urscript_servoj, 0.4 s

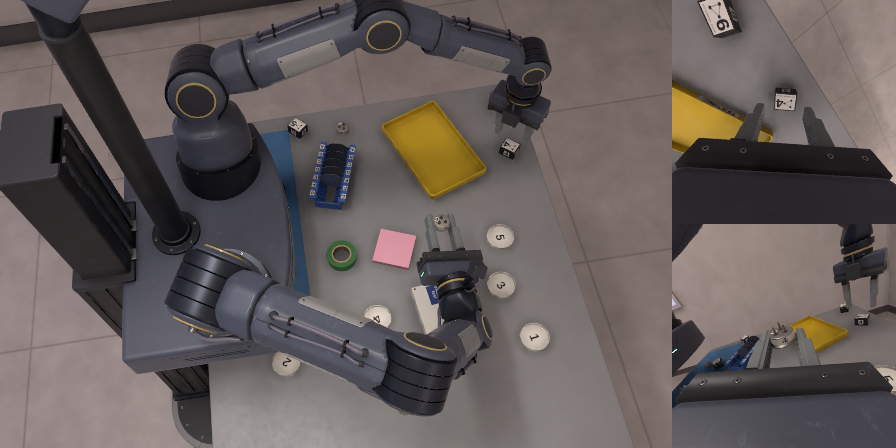R joints 31 71 17 92 53 65 40, 460 -39 147, 0 100 0, 97 0 -25, 31. L joints -3 77 -11 41 -9 63 52, 669 189 66, 0 -1 -100, 74 -67 0, 51. Torso joints 586. Base. Camera 260 -664 1326, 0 49 -87, 99 -14 -7
servoj([0.5340, 1.2348, 0.3008, 1.6071, 0.9220, 1.1409, 0.6990]) # right
rq_move(184) # right
servoj([-0.0470, 1.3409, -0.2007, 0.7108, -0.1654, 1.0980, 0.9125]) # left
rq_move(136) # left
set_torso([0.586])
set_base([0.000, 0.000, 0.0000])

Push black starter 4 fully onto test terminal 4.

rq_move(213) # right
servoj([-0.0270, 1.4297, -0.2074, 0.6646, -0.1688, 1.0512, 0.9165]) # left
